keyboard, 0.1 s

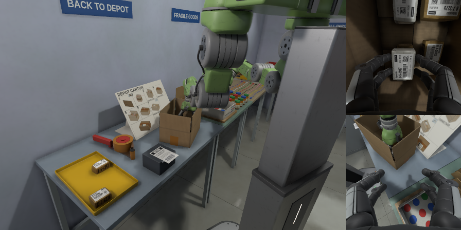R 296 390 1242, -65 70 -29, -41 0 91, 80, tips 19 -48 147, 18 48 147, -18 48 147, -18 -48 146. L 113 552 1105, 0 100 0, -94 0 34, 47, tips 18 31 146, 18 -32 147, -18 -32 146, -18 32 147. Base. Camera 614, 1 41 91, 100 -3 0

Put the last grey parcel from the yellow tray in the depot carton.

R> x1 L> r5 z4 thumb 0 1 0 index 0 -1 0 middle 0 -2 0 ring 0 1 0
